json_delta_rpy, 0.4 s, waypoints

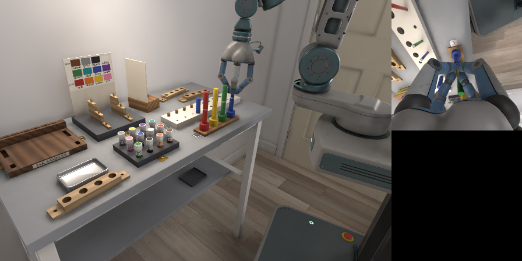R 461 47 117, 2 8 -100, -32 95 7, 6, tips 0 -13 156, 13 0 156, 0 13 157, -12 0 157. Base. Camera 173 850 408, 41 -77 -48, -87 -49 4

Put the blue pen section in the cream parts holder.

{"arm": {"position": {"x": -0.1, "y": 1.2, "z": 3.5}, "rotation": {"roll": -4.6, "pitch": 0.9, "yaw": 13.1}, "grip": 0.00, "thumb": {"thumb_x": 0.0, "thumb_y": 8.8, "thumb_z": -4.1}, "index": {"index_x": -16.9, "index_y": 0.0, "index_z": -10.1}, "middle": {"middle_x": 1.0, "middle_y": -16.6, "middle_z": -9.8}, "ring": {"ring_x": 16.2, "ring_y": 0.0, "ring_z": -8.7}}}
